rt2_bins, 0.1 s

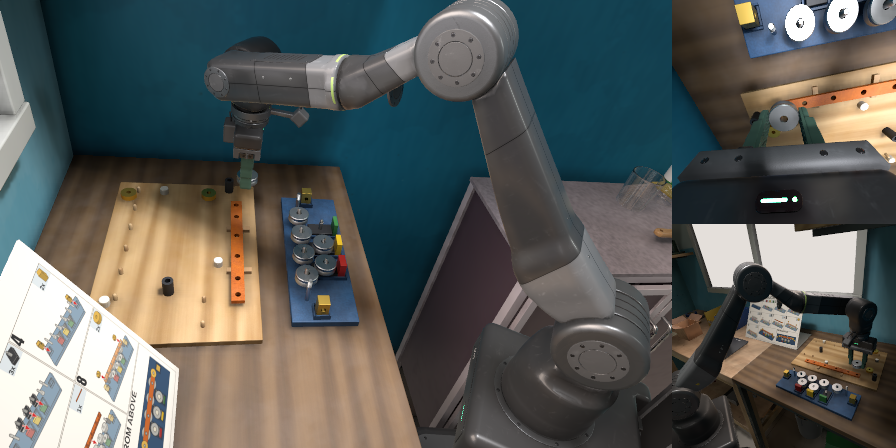R 692 -130 952, 1 0 -100, -42 91 0, 39. Base. Camera 335 555 1509, 18 -75 -64, -92 -36 17

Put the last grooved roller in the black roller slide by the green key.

0 110 127 128 128 128 128 255 128 128 128
